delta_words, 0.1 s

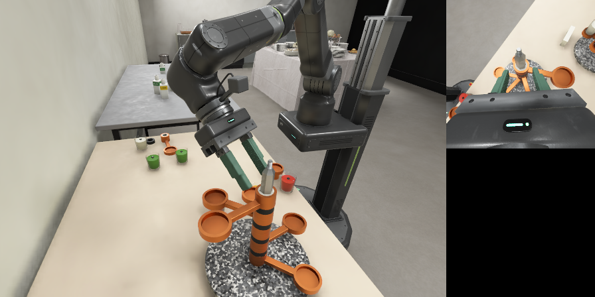R 58 256 332, 53 72 -46, -65 0 -76, 50. Camera 502, 0 51 86, 100 0 0

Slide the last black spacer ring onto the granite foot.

R left 31 down 1 away 40 tipaway 1 ccw 7 tipleft 1
